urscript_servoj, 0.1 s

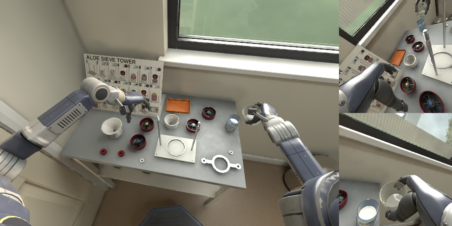R joints 100 46 -98 100 12 -40 64, 506 -435 118, 45 8 -89, 72 -62 31, 69, tips 15 6 125, 24 89 125, 6 90 126, -10 43 56, -22 42 51. L joints 43 65 -82 88 70 -59 -8, 536 94 153, 0 -1 -100, -64 77 0, 92, tips 15 7 124, 24 -100 125, 6 -100 125, -10 -41 66, -21 -39 59. Torso joints 609. Base. Head -5 52. Camera 108 -8 684, 62 -5 -79, -9 -100 0
servoj([1.7473, 0.8019, -1.7174, 1.7473, 0.2044, -0.6986, 1.1124]) # right
rq_move(73) # right
set_thumb([0.015, 0.006, 0.125]) # right
set_index([0.024, 0.089, 0.125]) # right
set_middle([0.006, 0.090, 0.126]) # right
set_ring([-0.010, 0.043, 0.056]) # right
set_little([-0.022, 0.042, 0.051]) # right
servoj([0.7420, 1.1274, -1.4323, 1.5429, 1.2148, -1.0379, -0.1468]) # left
rq_move(9) # left
set_thumb([0.015, 0.007, 0.124]) # left
set_index([0.024, -0.100, 0.125]) # left
set_middle([0.006, -0.100, 0.125]) # left
set_ring([-0.010, -0.041, 0.066]) # left
set_little([-0.021, -0.039, 0.059]) # left
set_torso([0.609])
set_base([0.000, 0.000, 0.0000])
set_head([-0.0891, 0.9004])

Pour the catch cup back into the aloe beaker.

servoj([1.7964, 0.8401, -1.7539, 1.7705, 0.2738, -0.6630, 1.0860]) # right
rq_move(112) # right
set_thumb([0.016, 0.033, 0.122]) # right
set_index([0.022, 0.077, 0.125]) # right
set_middle([0.006, 0.077, 0.123]) # right
set_ring([-0.010, 0.042, 0.056]) # right
servoj([0.7428, 1.1274, -1.4325, 1.5449, 1.2139, -1.0382, -0.1455]) # left
rq_move(10) # left
set_index([0.024, -0.101, 0.125]) # left
set_little([-0.022, -0.039, 0.058]) # left
